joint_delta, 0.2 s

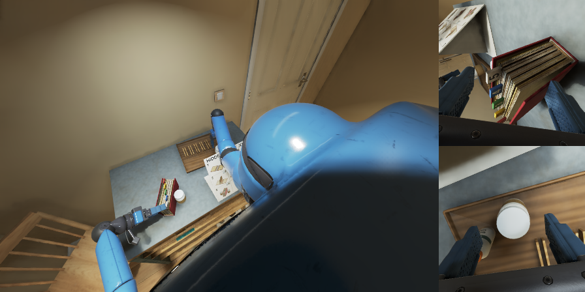R joints 39 37 57 -1 -102 -9, 496 -554 143, -12 7 -99, 49 87 0, 82. L joints -9 11 77 56 -91 -26, 459 -32 123, -16 -82 -55, 48 42 -77, 94. Torso joints 830. Base. Head -50 50. Camera 79 -58 902, 41 -49 -77, -77 -64 0

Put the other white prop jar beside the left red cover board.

R499510435501554507495 B500500500
